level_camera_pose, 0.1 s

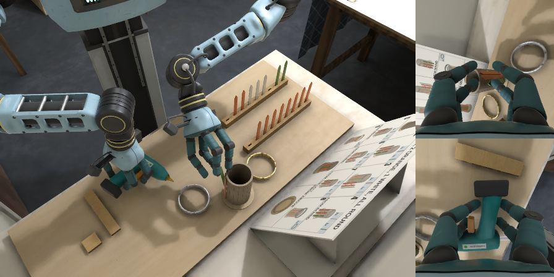R -212 704 381, -11 99 -10, -81 -3 58, 29, tips 19 -15 131, 19 31 131, -19 28 131, -19 -34 130. L -2 644 369, 31 59 -75, -64 71 30, 24, tips 19 20 131, 19 -20 131, -19 -20 131, -19 20 131. Base. Camera 777, -2 82 57, 100 3 0
R447676345489599490419497558029t500500500i500500500m500500500r500500500 L499661342531559425436571530024t500500500i500500500m500500500r500500500 B500500500

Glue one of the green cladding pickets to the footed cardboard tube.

R447676345489599490419497558014t500505498i500493499m500492498r500506499 L502661341531559425437572530024t500501500
